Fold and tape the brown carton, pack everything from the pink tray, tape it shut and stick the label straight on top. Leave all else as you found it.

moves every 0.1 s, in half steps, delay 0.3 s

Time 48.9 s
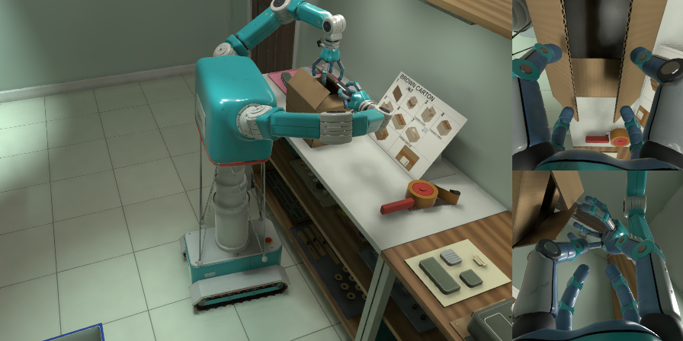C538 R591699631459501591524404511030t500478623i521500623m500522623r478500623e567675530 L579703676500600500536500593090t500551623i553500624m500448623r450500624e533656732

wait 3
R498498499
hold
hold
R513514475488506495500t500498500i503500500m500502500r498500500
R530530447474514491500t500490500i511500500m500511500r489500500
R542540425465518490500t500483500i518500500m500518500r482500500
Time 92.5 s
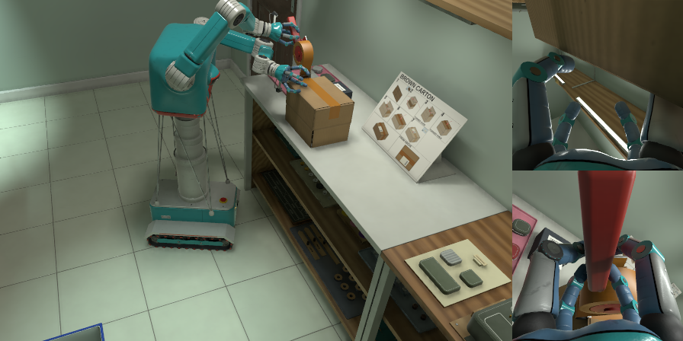C538 R549694750596523514516491402026t500481623i521500622m500520622r480500622e481645683 L555718686584511447533568566066t500540623i540500623m500461623r461500623e512725786

R503524497t502527483i459507465m505456458r535508474
R503524495t502527482i459507465m506457459r535508474e502508514
R503516495t502527483i459507465m506457460r536508474e499504511
Rt502527482i459507465m505456458r536508474e498500507 Lt500505499
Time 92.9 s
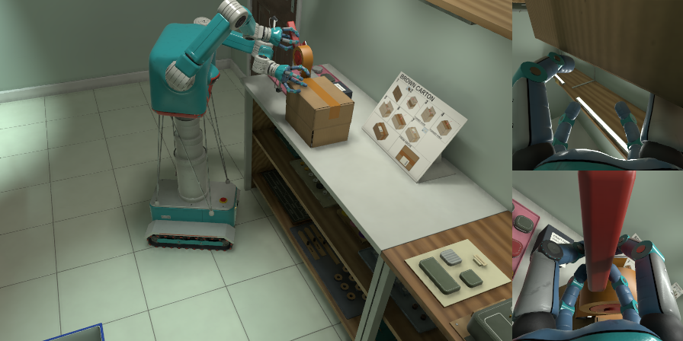C538 R549700750596523514516490402026t500481623i521500622m500520622r479500622e483648684 L555718686584511447533568566066t500540623i540500623m500461623r461500623e512725786

Rt502527482i459507465m506457459r536508474
Rt502527482i459507465m506457459r536508474
Rt502527482i459507464m506457459r536508473
Rt502527482i459506465m506457460r536508474
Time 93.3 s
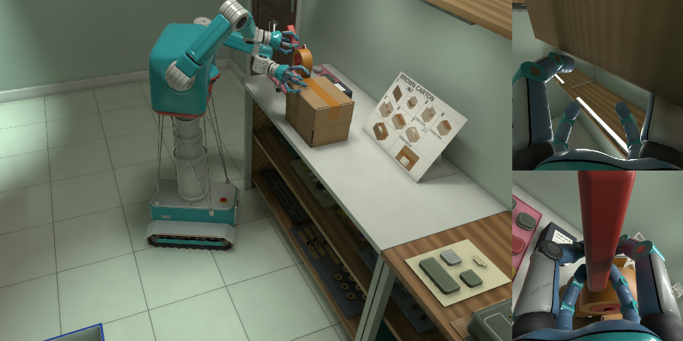C538 R549703750596523514516490402026t500481623i521500622m500520622r479500622e483648685 L555718686584511447532568566065t500540623i540500623m500461623r461500623e512725786

R503496497t502527482i459506464m506457460r536508473
R498494509501500502500t502527482i459506464m506457460r536508473
R492488521510500505500t502527482i459506464m505457459r536508473 Lt500507500
R489474524514500506500t502528482i459506465m506457461r536508473
